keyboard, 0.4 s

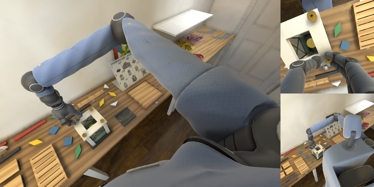R -430 699 344, 0 100 0, -91 0 -41, 4, tips 0 -16 175, 15 1 172, -15 19 178. Base. Camera 906, 0 77 64, 100 0 0

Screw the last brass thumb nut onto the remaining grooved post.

> d2 r1 s1 x4 index 0 2 2 middle 0 -1 -1
